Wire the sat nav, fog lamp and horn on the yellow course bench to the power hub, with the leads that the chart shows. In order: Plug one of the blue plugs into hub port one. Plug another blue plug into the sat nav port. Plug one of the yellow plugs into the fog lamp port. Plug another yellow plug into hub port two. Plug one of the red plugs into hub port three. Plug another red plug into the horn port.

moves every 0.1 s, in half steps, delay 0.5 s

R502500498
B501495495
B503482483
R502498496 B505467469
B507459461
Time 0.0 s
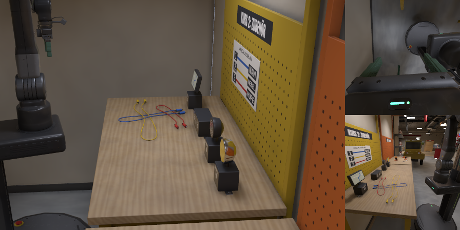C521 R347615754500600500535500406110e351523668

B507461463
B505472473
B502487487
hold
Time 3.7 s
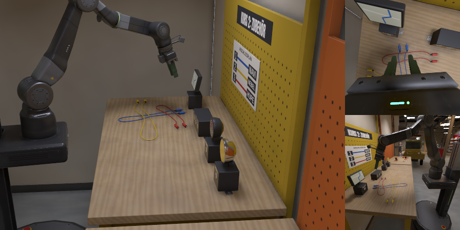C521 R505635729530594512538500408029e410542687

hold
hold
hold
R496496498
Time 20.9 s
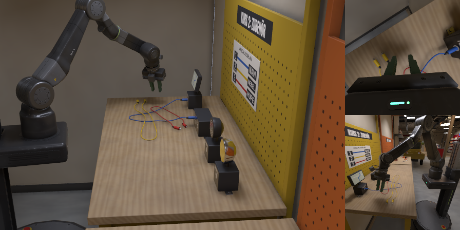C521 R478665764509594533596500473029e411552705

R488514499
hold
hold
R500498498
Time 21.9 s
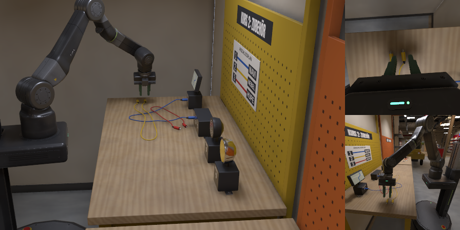C521 R463672769496594534599500513029e410554708

R500532498500494500500
R500524496
R500516498
R498510498
hold
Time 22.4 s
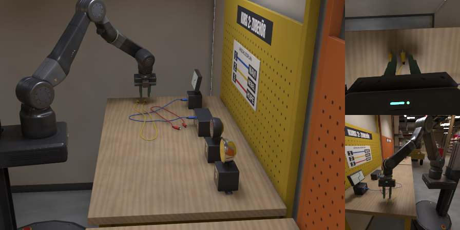C521 R464675769495594534599500516029e411556710

hold
R500498498500500500470
hold
R498498498
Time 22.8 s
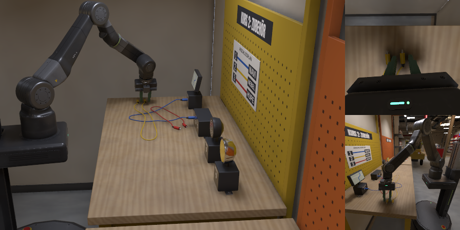C521 R464681769494594534598500518029e414559712

hold
hold
hold
hold
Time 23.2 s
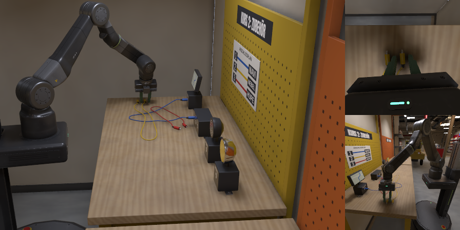C521 R464682769494594534598500518029e414559712

hold
R500480494
R503458484
R509442450500502500500
R517438417500504500500
R525452393500510500500
R528472382500518500500
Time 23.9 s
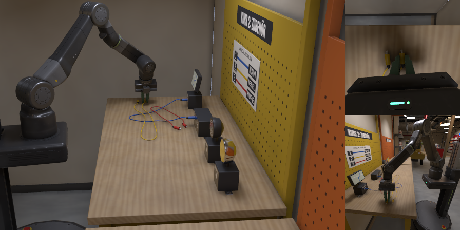C521 R464681769494594533598500518012e413559711

R530486376500524500500
R532494374500530500500
R532498374498532500500
R530500374498532500500
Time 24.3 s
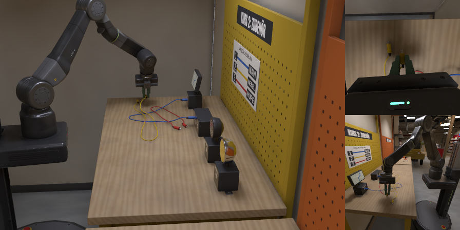C521 R466671759494594534599500517012e412551703

R530500374498532500500
R532500374500534500500
R530500374500534500500
R530500374498532500500
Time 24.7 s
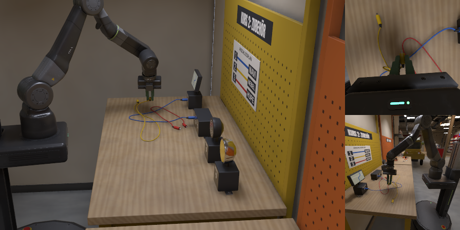C521 R475667728501594535600500495012e413543685

R532500376498532500500
R532500376498534500500
R530500374498534500500
R530500374500534500500
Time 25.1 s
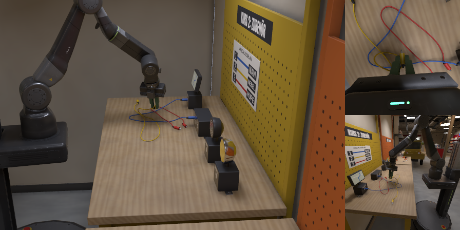C521 R481667704509594534596500474012e415541675

R530500374500534498500
R530500374498532498500
R530500376498532500500
R530500376498534500500
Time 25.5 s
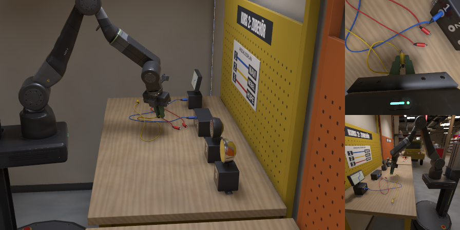C521 R489667676517594530587501450012e418541663

R530500374498534500500
R530498374500534500500
R530500376500532500500
R528500376498532500500
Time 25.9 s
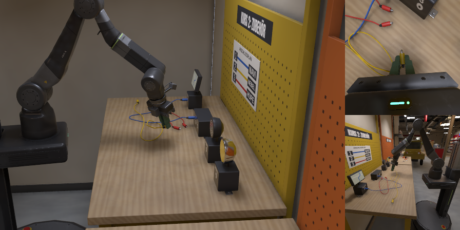C521 R496668648524594525571500430012e421543650

R528500374498534498500
R528498374498534498500
R532500376498530500500
R536502378498526500500
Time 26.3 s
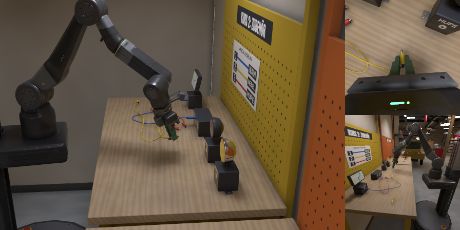C521 R503668619529594518550501414012e426547638

R540506382500520498500
R545508393500514498500
R548514417498508500500
R548516445498504500500
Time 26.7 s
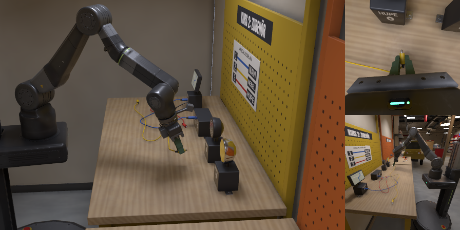C521 R511668587533594509524500403012e432557622

R538512472
R523508491
R510502501
hold
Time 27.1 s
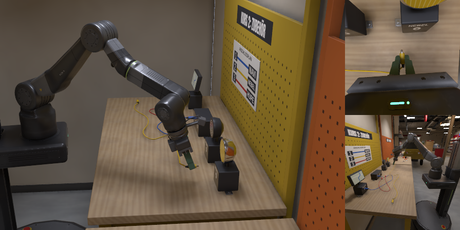C521 R520670565534594505512501401012e437567612

hold
hold
R498498502
R498498504
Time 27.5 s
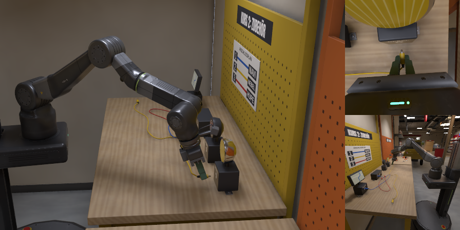C521 R528673557534594504510500400012e442578608

hold
R498498504
hold
hold
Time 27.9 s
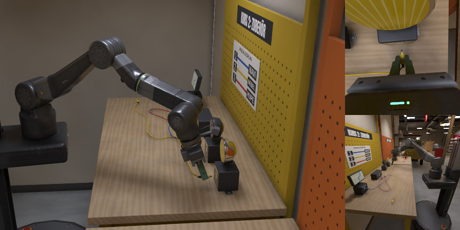C521 R529673557534594504510500400012e443579608

hold
R504496504500500502500
R512496507
R514498507500500502500
